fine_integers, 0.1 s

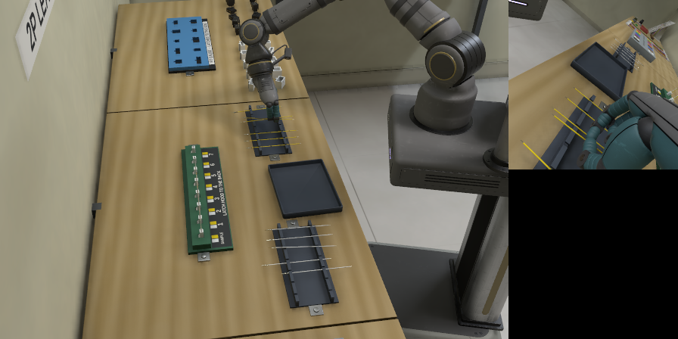R 462 31 837, -14 -4 -99, -25 97 0, 0, tips 15 34 90, 17 42 91, 6 37 55. Base. Camera 323 1222 1647, 12 -77 -63, -99 -16 0
46155,3146,83680,3850,-29746,273,0,1483,3358,9020,1671,4237,9138,568,3654,5542,0,0,0

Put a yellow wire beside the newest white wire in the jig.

47553,6798,86290,1035,-28110,201,33,1489,3715,8876,1659,3893,8913,564,3649,5593,-4,-10,0
